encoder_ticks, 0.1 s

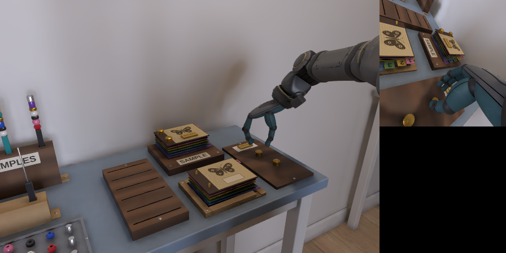R joints 60 47 36 66 8 63 -66, 515 -249 59, -11 8 -99, 88 47 -6, 29, tips 13 18 104, 20 60 105, 6 60 105. Torso joints 425. Base. Camera 48 268 399, 77 -50 -40, -55 -84 -2
2735,2582,2454,2803,2144,2763,1301,29,13,18,104,20,60,105,6,60,105,425,0,0,2048

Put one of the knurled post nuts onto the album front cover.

2748,2624,2488,2758,2131,2788,1156,27,13,19,104,20,59,105,6,59,105,425,0,0,2048
